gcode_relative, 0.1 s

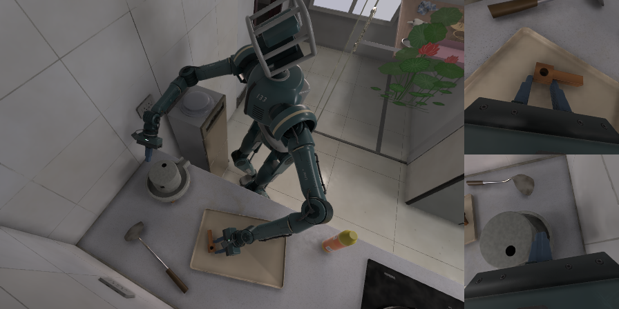R 662 -27 182, 42 49 -77, 75 -66 -1, 0. L 479 451 20, 69 -14 -71, -19 -98 1, 36. Base. Camera 468 629 1101, -19 -49 -85, -93 36 0

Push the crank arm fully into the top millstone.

T2 G91 G1 X0.0 Y0.0 Z0.0 A0.0 B0.0 C0.0 S24.7
